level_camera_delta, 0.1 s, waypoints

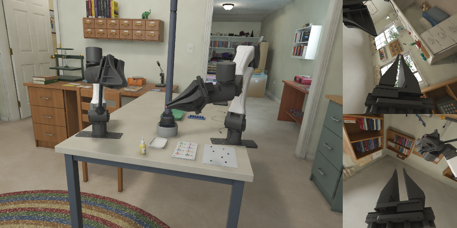R -147 114 682, 77 -18 -61, 63 40 67, 16. L 4 171 658, -93 9 -35, 30 74 -61, 6. Camera 391, 1 29 96, 100 -5 0

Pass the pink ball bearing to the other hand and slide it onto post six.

R521480518493488495500 L500469508507505517498
